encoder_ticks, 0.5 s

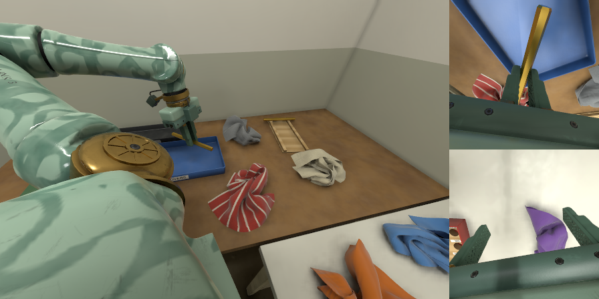R joints 123 94 -69 141 -120 148 173, 303 -361 181, 0 1 -100, 0 100 1, 110. L joints 74 135 -60 136 143 -85 -31, 266 452 116, 9 -16 -98, 84 54 -1, 14. Torso joints 175. Base. Head 62 42. Camera 183 73 413, 35 66 -67, 88 -47 0
3444,3113,1263,3651,677,3736,4017,110,2892,3580,1361,3590,3680,1078,1700,14,175,0,0,2048,2754,2527

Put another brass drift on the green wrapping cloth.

3444,3114,1263,3652,677,3736,4016,110,2892,3582,1362,3591,3681,1078,1700,9,175,-37,-28,2228,2753,2526
